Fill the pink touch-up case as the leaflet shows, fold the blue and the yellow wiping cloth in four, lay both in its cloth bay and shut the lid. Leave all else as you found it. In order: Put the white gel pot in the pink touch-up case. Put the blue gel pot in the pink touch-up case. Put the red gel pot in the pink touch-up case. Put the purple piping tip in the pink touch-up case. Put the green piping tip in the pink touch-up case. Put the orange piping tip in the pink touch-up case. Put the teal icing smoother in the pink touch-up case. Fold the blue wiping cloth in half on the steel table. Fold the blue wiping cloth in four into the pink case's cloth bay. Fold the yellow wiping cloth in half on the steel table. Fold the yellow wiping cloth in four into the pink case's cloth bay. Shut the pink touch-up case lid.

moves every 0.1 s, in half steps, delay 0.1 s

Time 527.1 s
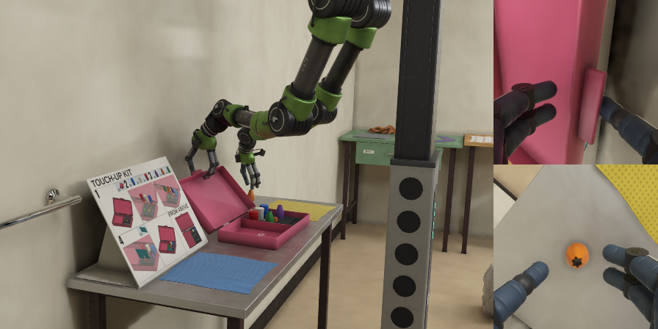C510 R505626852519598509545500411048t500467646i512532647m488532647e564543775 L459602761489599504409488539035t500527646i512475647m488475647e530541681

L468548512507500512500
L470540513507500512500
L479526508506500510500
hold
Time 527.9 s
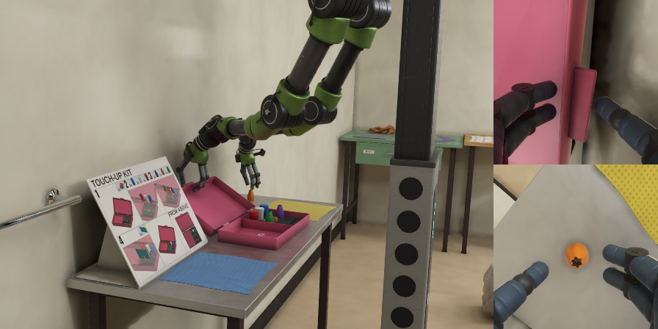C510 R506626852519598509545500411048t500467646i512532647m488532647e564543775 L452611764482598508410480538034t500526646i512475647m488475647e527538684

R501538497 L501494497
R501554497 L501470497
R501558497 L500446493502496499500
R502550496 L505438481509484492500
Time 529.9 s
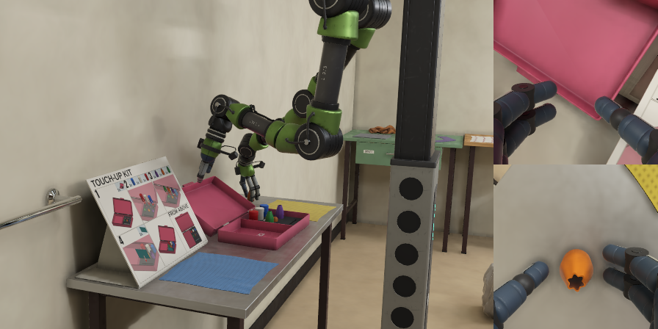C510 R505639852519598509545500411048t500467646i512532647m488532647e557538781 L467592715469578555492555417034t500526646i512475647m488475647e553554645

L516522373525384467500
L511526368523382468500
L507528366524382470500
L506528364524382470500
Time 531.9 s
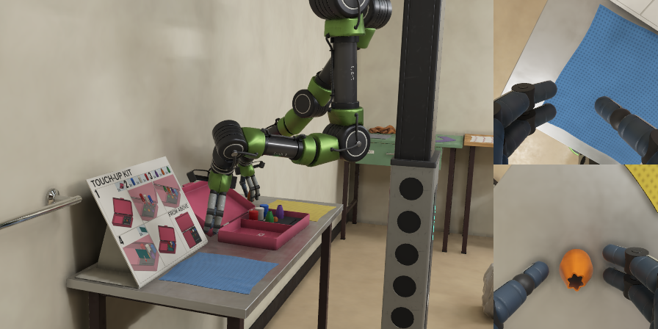C510 R505638852519598509545500411048t500467646i512532647m488532647e557538781 L481606614489599494476503597034t500526646i512475647m488475647e563554645

L522502443513454483500
hold
hold
hold
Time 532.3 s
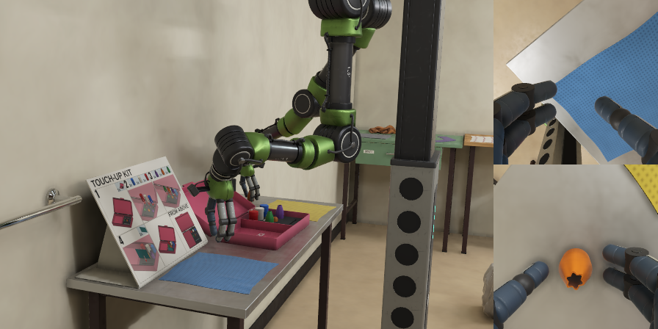C510 R505638851519598509545500411048t500467646i512532647m488532647e557538781 L485606605500600501451499587034t500526646i512475647m488475647e560554644

hold
hold
hold
R503496498
hold
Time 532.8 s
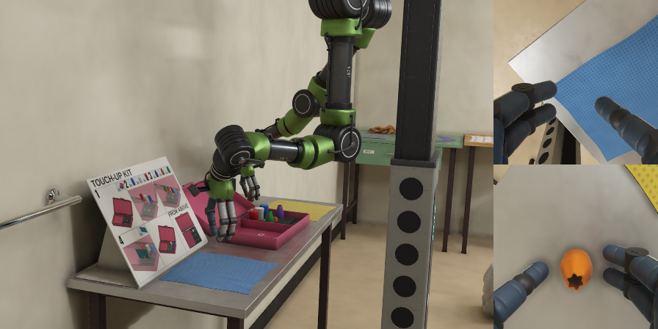C510 R505638851519598509545500411048t500467646i512532647m488532647e557538781 L485606605500600500451500587034t500526646i512475647m488475647e560554644

hold
hold
hold
Rt500506500i500494500m500495500
hold
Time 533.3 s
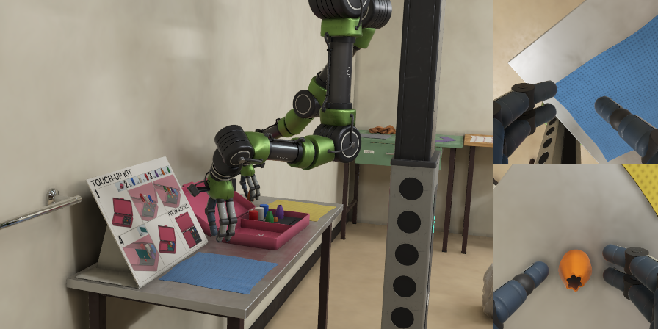C510 R506638851519598509545500411048t500467646i512532647m488532647e557538780 L485606605500600500451500587034t500526646i512475647m488475647e560554644

Rt500506500i500494500m500495500
Rt500506500i500494500m500495500
Rt500506500i500494500m500495500
Rt500506500i500494500m500495500
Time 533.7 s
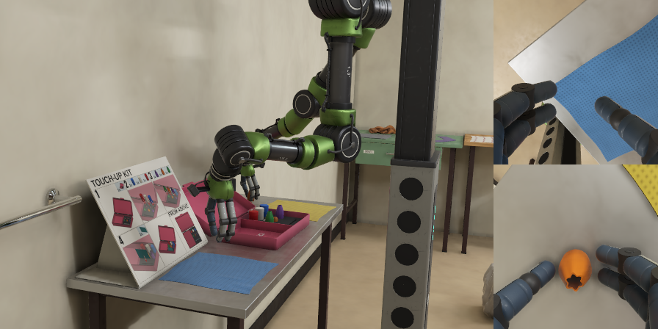C510 R506638851519598509545500411033t500475646i512525647m488526647e557538780 L485606605500600500451500587034t500526646i512475647m488475647e560554644

Rt500506500i500494500m500495500
Rt500506500i500494500m500495500
Rt500506500i500494500m500494500
Rt500503499i500498499m500499499
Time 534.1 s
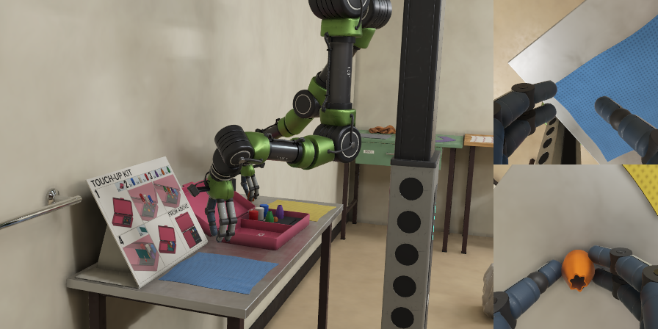C510 R506638851519598509545500411022t500480646i512519647m488521647e557538780 L485606605500600500451500587034t500526646i512475647m488475647e560554644

Rt500507497i500495498m500496498
Rt500512495i500491496m500492497
Rt500514494i500488496m500489497
hold
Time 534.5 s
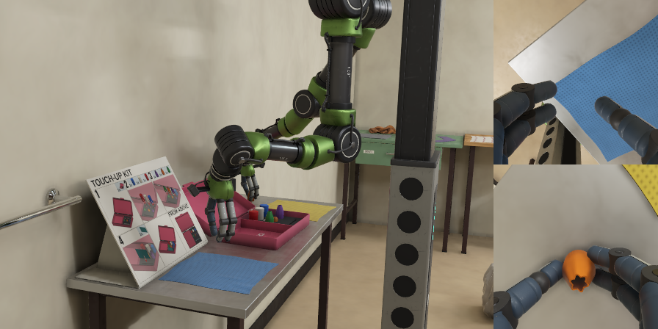C510 R506638851519598509545500411020t500482645i512518647m488520646e557538780 L485606605500600500451500587034t500526646i512475647m488475647e560554644

Rm500489497
R502496499
R502480499
R503454498
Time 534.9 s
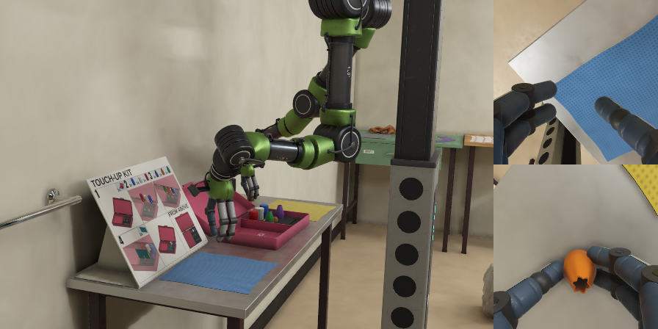C510 R506638851519598509545500411019t500483645i512518647m488520647e558539780 L485606605500600500451500587034t500526646i512475647m488475647e560554644

R504432484
R511422459
R518430424
R524448391
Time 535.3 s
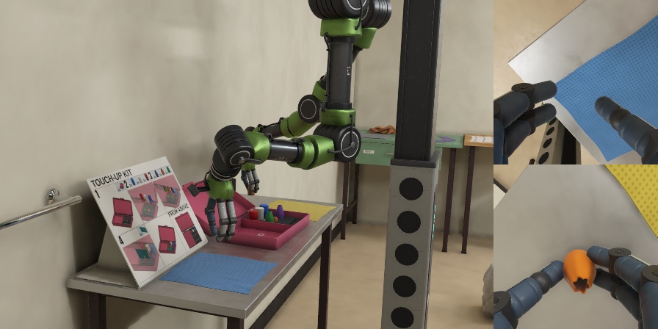C510 R506629849519598510545500411019t500483645i512518647m488520647e566545772 L485606605500600500451500587034t500526646i512475647m488475647e560554644

R529466367500498500500
R530476357
R533480354
R533482351
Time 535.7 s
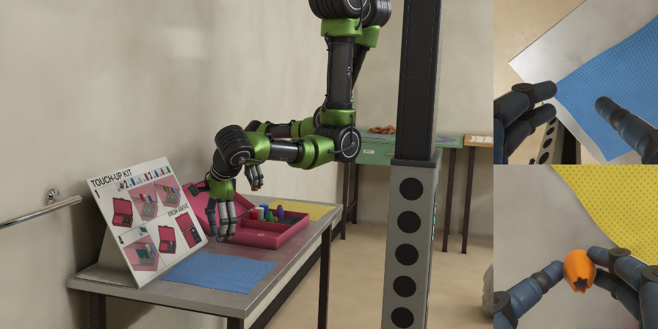C510 R510623830518598510546501411019t500483645i512518647m488520647e578552757 L485606605500600500451500587034t500526646i512475647m488475647e560554644

R533484351
R533484351498498501500
R532484352
R532484352
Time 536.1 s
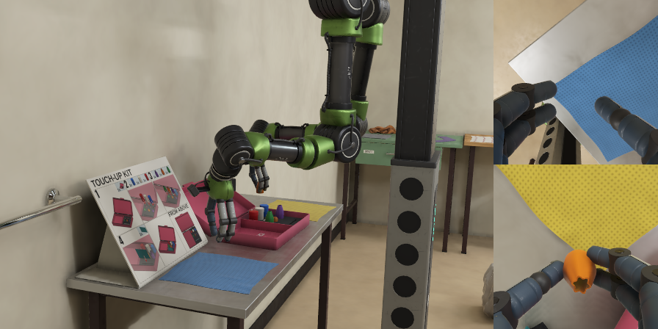C510 R515620807518598510547501412019t500483645i512518647m488520647e592554747 L485606605500600500451500587034t500526646i512475647m488475647e560554644

R532484352499498498500
R532484352
R533484354
R533484354
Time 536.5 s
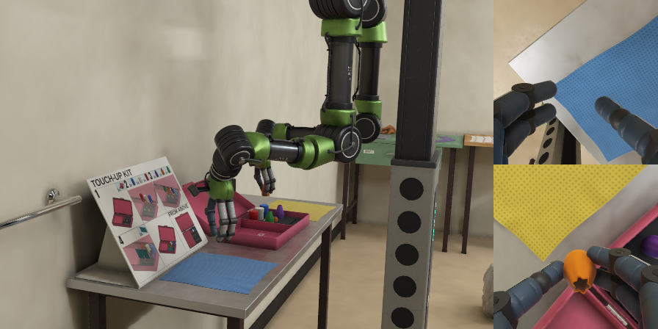C510 R520618784518598511548501412019t500483645i512518647m488520647e603554743 L485606605500600500451500587034t500526646i512475647m488475647e560554643

R533492358498498501500
R530506365t500511496i500488496m500489496
R524530391
R518558427
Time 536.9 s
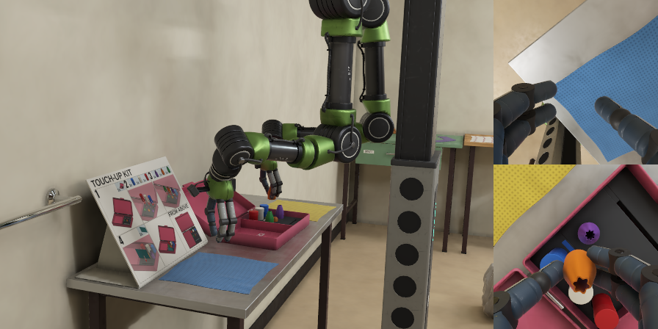C510 R524617763518598511549501413019t500483645i512518647m488520647e609553746 L485606605500600500451500587034t500526646i512475647m488475647e560554643

R510564462
R504548484
hold
hold
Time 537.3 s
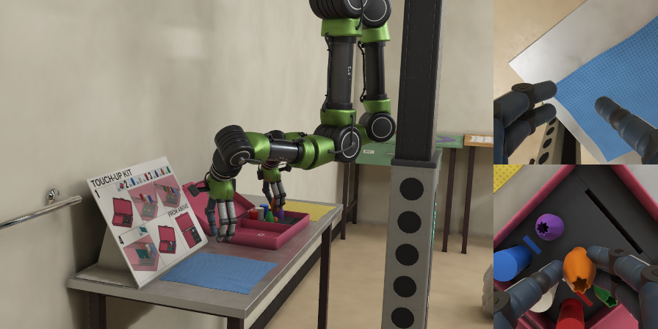C510 R526625756518598511548501413019t500483645i512518647m488520646e608553747 L485606605500600500451500587034t500526646i512475647m488475647e560554643

hold
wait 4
R501500502
hold
hold
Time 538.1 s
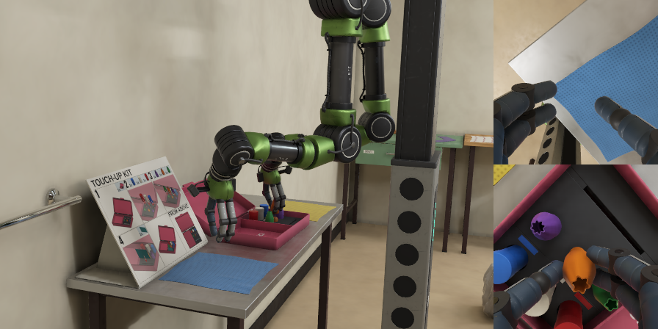C510 R526626756518598510549500413019t500483645i512518647m488520646e608553747 L485606605500600500451500587034t500526646i512475647m488475647e560554643

R503504501498500501500
R504508502497500502500
R505512504494500501500
R505514504492500502500
R503514505493500504500
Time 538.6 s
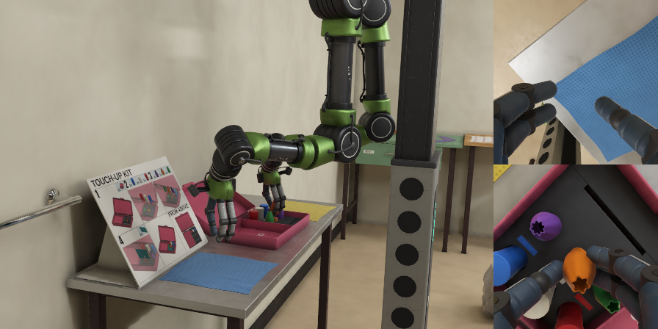C510 R526627756517598508549499413019t500483645i512518647m488520646e608553746 L485606605500600500451500587034t500526646i512475647m488475647e560554643

R502514503493500504500
R504514502
R503514501
R504516500
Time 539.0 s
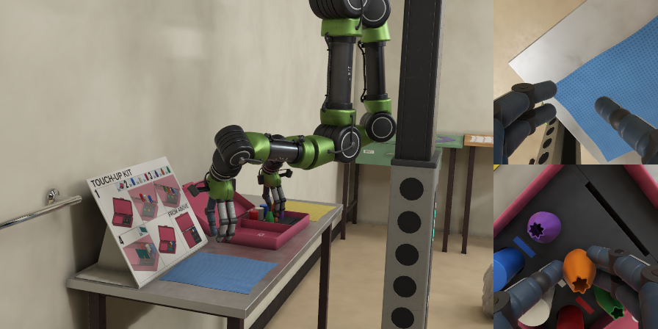C510 R526630756516599505549497413019t500483645i512518647m488520646e609553746 L485606605500600500451500587034t500526646i512475647m488475647e560554643

R503516501
R502516499
R500514500
R502514499
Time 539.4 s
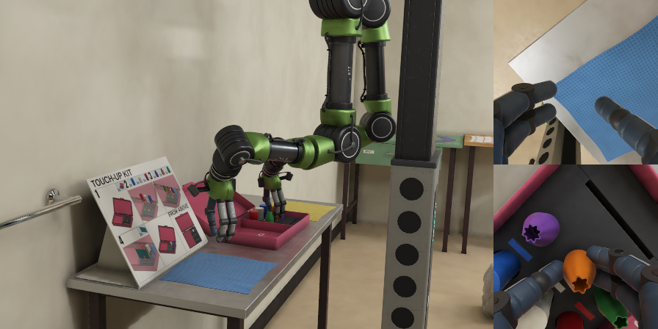C510 R526632756516599505549496413019t500483645i512518647m488520646e609553746 L485606605500600500451500587034t500526646i512475647m488475647e560554643

R503514501
R503514501
hold
R503498501
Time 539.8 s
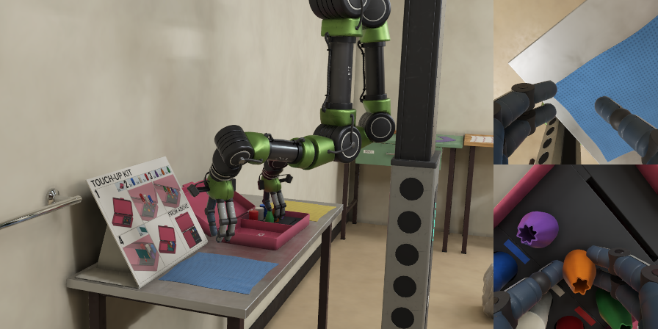C510 R526634756516599505549497413019t500483645i512518647m488520646e608553746 L485606605500600500451500587034t500526646i512475647m488475647e560554643

hold
hold
hold
hold
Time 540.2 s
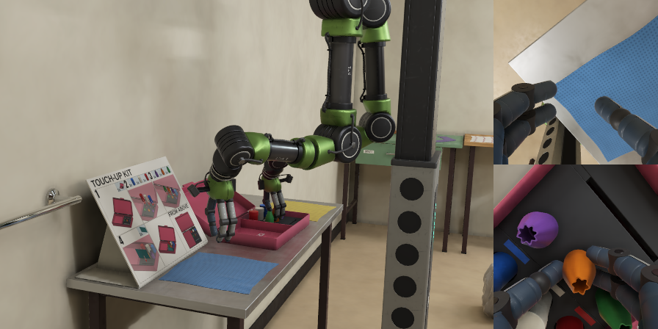C510 R526634756516599505549496413019t500483645i512518647m488519646e608553746 L485606605500600500451500587034t500526646i512475647m488475647e560554643

hold
Rt500507498i500492498m500493498
Rt500502500i500498500m500498500
Rt500499500i500501500m500501500
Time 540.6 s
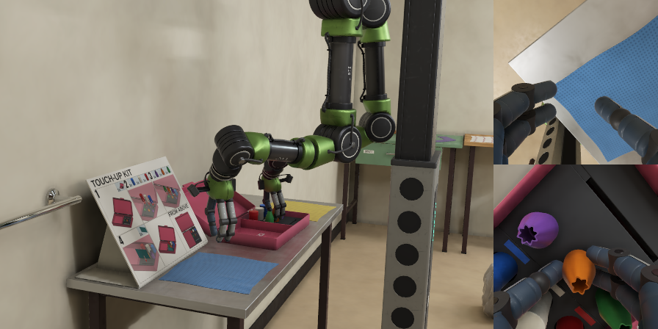C510 R526634756516599505549497413020t500482645i512518647m488520647e608553746 L485606605500600500451500587034t500526646i512475647m488475647e560554643

Rt500498500i500502500m500502500
Rt500497499i500503499m500503499
Rt500497500i500503500m500503500
Rt500498500
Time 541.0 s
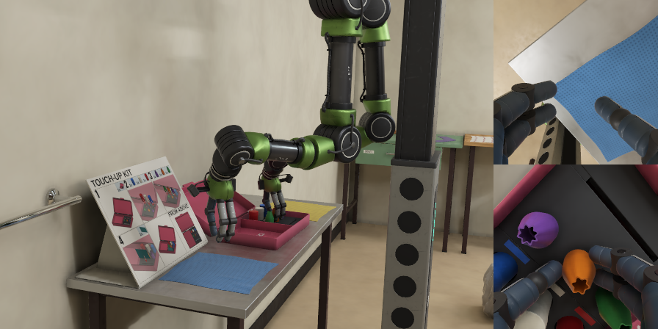C510 R526634756516599505549496413027t500478645i512522647m488523646e608553746 L485606605500600500451500587034t500526646i512475647m488475647e560554643

Rt500498500i500502500m500500501
R500490500t500498500m500499500
R500464500m500499500
R500438500498506504500
R499432498492524510500t500499500
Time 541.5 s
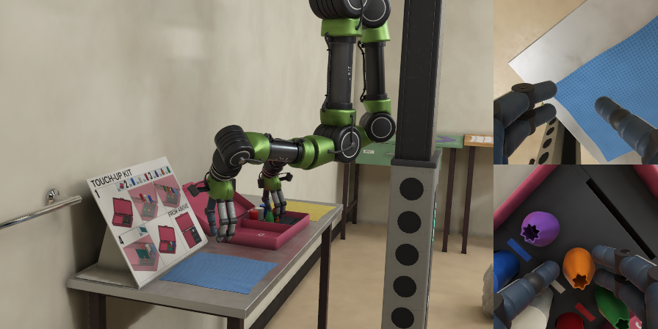C510 R526630756515599504548496412029t500476645i512523647m488523647e609553746 L485606605500600500451500587034t500526646i512475647m488475647e560554643

R497440499484546516500
R493454500478564522500
R488464503474576527500
R481470507473586530500
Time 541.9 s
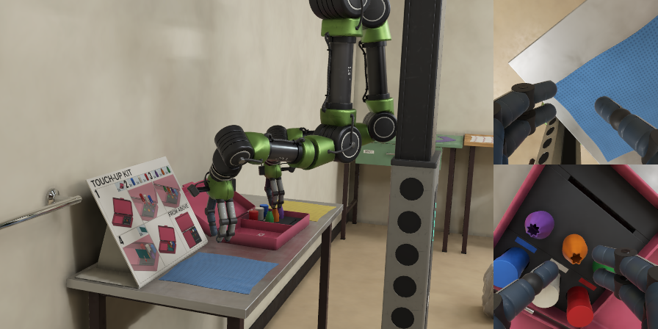C510 R524622756504600492523491403030t500476645i512523647m488523647e611553745 L485606605500600500451500587034t500526646i512475647m488475647e560554643

R477472511472596531500
R473470521471606533500
R470470529469612534500
R469468539471618533500
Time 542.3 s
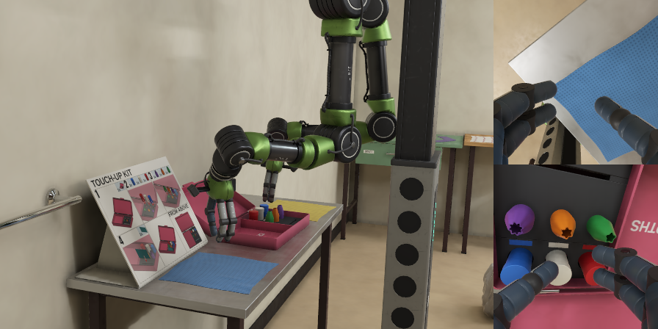C510 R519617758479596480473475407030t500476645i512523647m488523647e612553743 L485606605500600500451500587034t500526646i512475647m488475647e560554643

R472468547470620532500
R475470556473622530500
R479472563472622528500
R482476568473624525500
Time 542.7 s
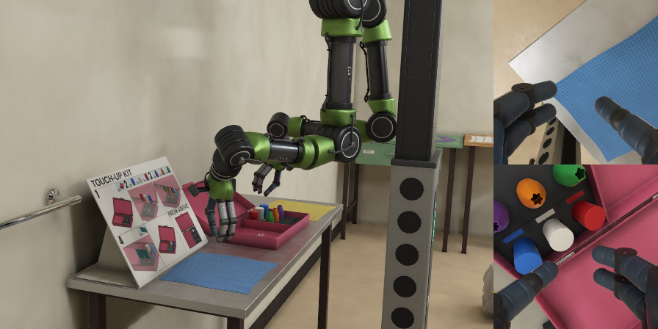C510 R514612766453587488430455445030t500476645i512523647m488523647e612553741 L485606605500600500451500587034t500526646i512475647m488475647e560554643

R486480571472624523500
R488486570471624522500
R488492567468622521500
R486498564465622520500
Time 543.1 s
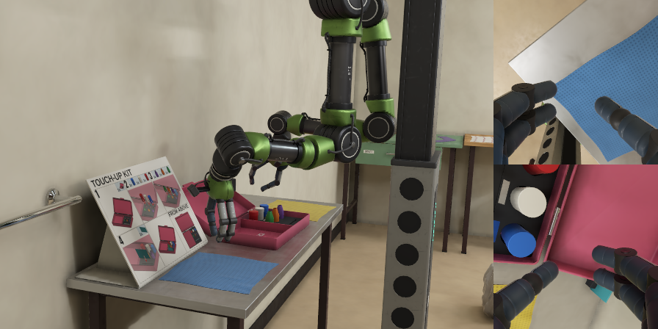C510 R511610777442581511419441505030t500476645i512523647m488523647e609553739 L485606605500600500451500587034t500526646i512475647m488475647e560554643

R481504559462622522500
R476508554458620522500
R473510548456620523500
R471510545451618524500
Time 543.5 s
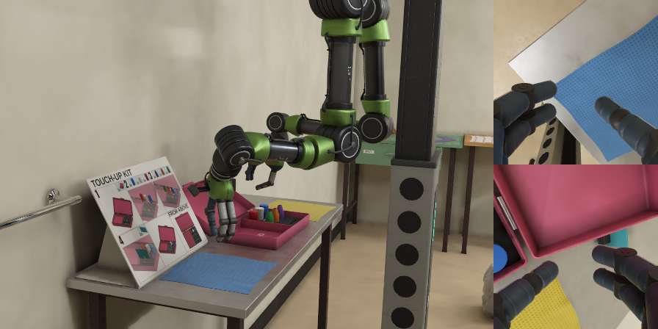C510 R507611786446578531449441563030t500476645i512523647m488523647e605554740 L485606605500600500451500587034t500526646i512475647m488475647e560554643

R470508543449616523500
R471502542445614525500
R473496541442612524500
R477492544438612525500
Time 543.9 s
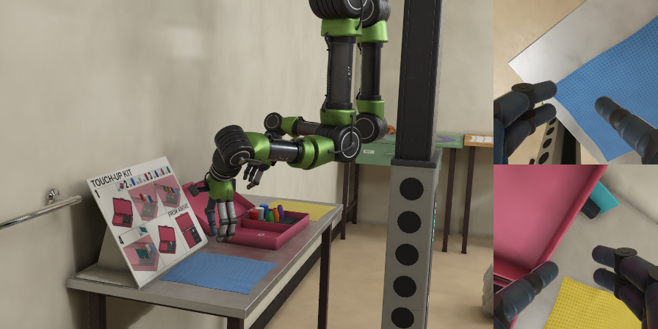C510 R502612793458582538505460592030t500476645i512523647m488523647e600554742 L485606605500600500451500587034t500526646i512475647m488475647e560554643

R479490543434610522500
R481488543430608520500
R479490543427606517500
R476494542425602514500
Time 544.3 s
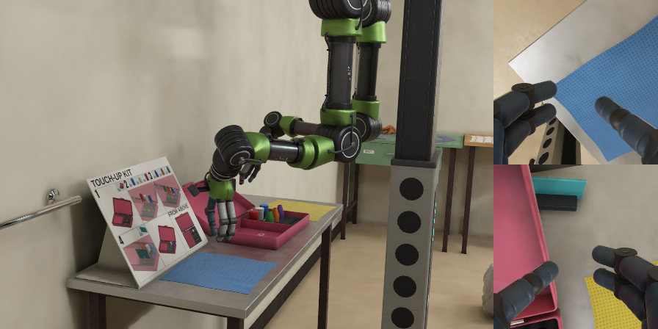C510 R499610799469591528560496580030t500476645i512523647m488523647e595554745 L485606605500600500451500587034t500526646i512475647m488475647e560554643

R470500543421600511500
R462506543419598508500
R456510544416596503500
R449516544413594498500
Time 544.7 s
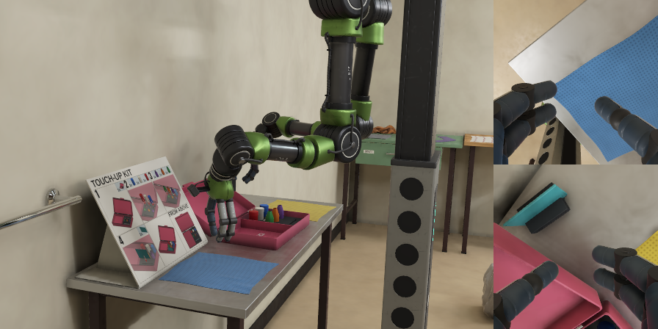C510 R494611805474596502591524534030t500476645i512523647m488523647e588554752 L485606605500600500451500587034t500526646i512475647m488475647e560554643

R440520544411592494500
R429524546411592490500
R424524544413588486500
R422522541418582483500
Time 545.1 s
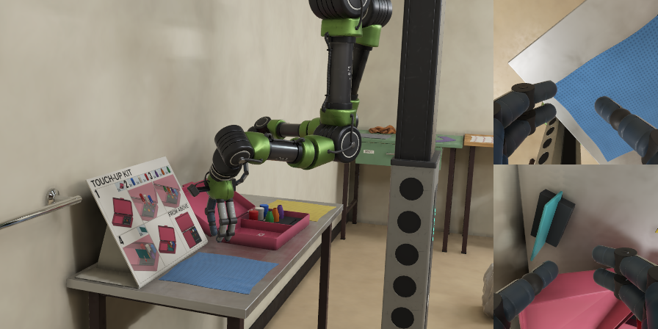C510 R483615811472591469595521475030t500476645i512523647m488523647e576550765 L485606605500600500451500587034t500526646i512475647m488475647e560554644

R430518534430570483500
R450512522452548486500
hold
hold
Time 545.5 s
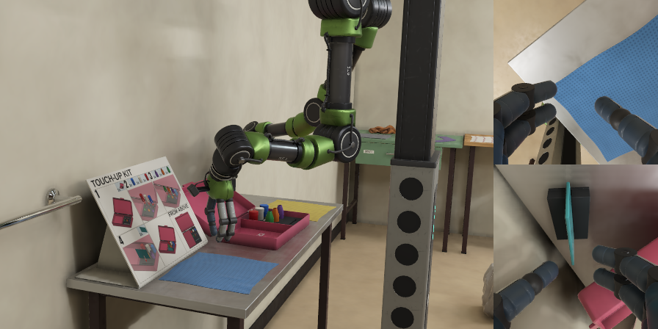C510 R474618815467581452583501445030t500476645i512523647m488523647e565544775 L484606605500600500451500587034t500526646i512475647m488475647e560554644

hold
hold
hold
R502520499
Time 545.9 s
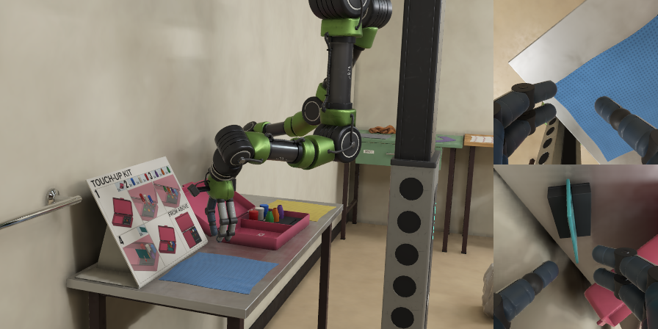C510 R474618815467581451582500443030t500476645i512523647m488523647e565544775 L485606605500600500451500587034t500526646i512475647m488475647e560554644

R502540499
R502554499
R502556499
R502550499
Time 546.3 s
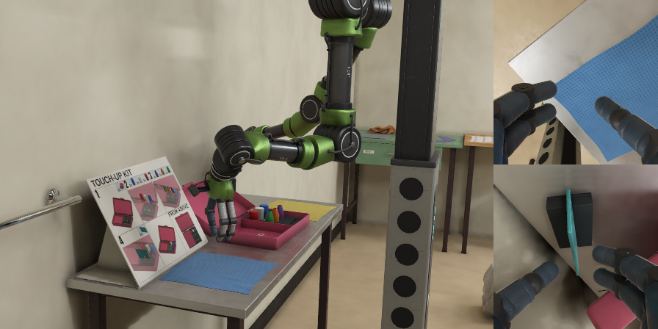C510 R474624815467581451582500443030t500476645i512523647m488523647e562542778 L485606605500600500451500587034t500526646i512475647m488475647e560554644

R502540499
R502526499
hold
hold
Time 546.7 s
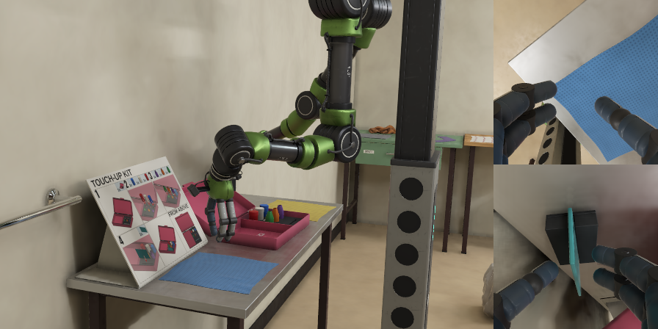C510 R474630815467581451582500443030t500476645i512523647m488523647e559539781 L485606605500600500451500587034t500526646i512475647m488475647e560554644

hold
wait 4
R502496496
hold
hold
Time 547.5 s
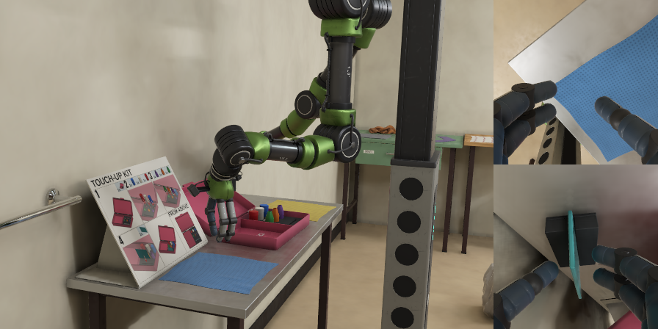C510 R474630815467581451582500443030t500476645i512523647m488523647e559539781 L485606605500600500451500587034t500526646i512475647m488475647e560554644

hold
R502498499
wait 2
Rt500504500i500496500m500496500
Ri500495500m500495500
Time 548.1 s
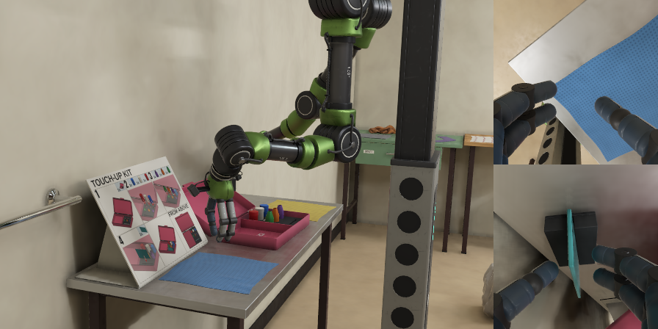C510 R474630815467581451582500443030t500476645i512523647m488523647e559539781 L485606605500600500451500587034t500526646i512475647m488475647e560554644

Rt500505500i500495500m500495500
Rt500505500i500495500m500495500
Rt500504500i500495500m500495500
Rt500505500i500495500m500495500
